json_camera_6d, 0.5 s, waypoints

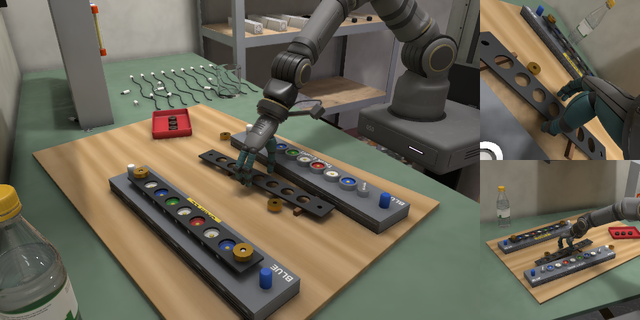R 37 30 740, 2 88 47, -72 34 -61, 55, tips 13 5 104, 18 73 105, 3 73 105. Base. Camera 411, -3 -88 -47
{"arm": {"position": [0.037, 0.030, 0.740], "rotation": [0.697, 0.326, -0.638, -0.716, 0.344, -0.607], "gripper": 0.055, "thumb": [0.013, 0.005, 0.104], "index": [0.018, 0.073, 0.105], "middle": [0.003, 0.073, 0.105]}, "base": [0.000, 0.000, 0.000]}

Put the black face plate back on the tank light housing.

{"arm": {"position": [0.038, 0.033, 0.741], "rotation": [0.693, 0.322, -0.645, -0.720, 0.342, -0.603], "gripper": 0.053, "thumb": [0.013, 0.008, 0.105], "index": [0.018, 0.071, 0.105], "middle": [0.003, 0.070, 0.105]}, "base": [0.000, 0.001, 0.000]}
